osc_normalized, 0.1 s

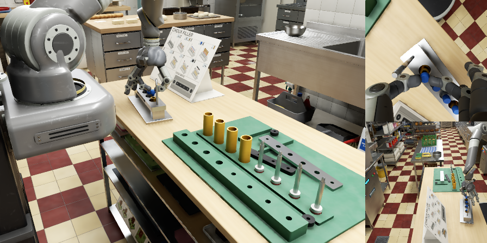R 468 411 948, -4 -4 -100, -66 75 0, 13, tips 0 -22 158, 30 95 177, 0 15 161, -30 94 176. Base. Camera -19 -650 1375, 46 78 -44, 86 -51 0

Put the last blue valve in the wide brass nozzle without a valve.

[0.004, 0.000, -0.034, -0.005, 0.004, 0.001, 1.00, 0.000, 0.000, 0.000, 0.000, 0.000, 0.000, 0.000, 0.000, 0.000, 0.000, 0.000, 0.000, 0.000, 0.000, 0.000]
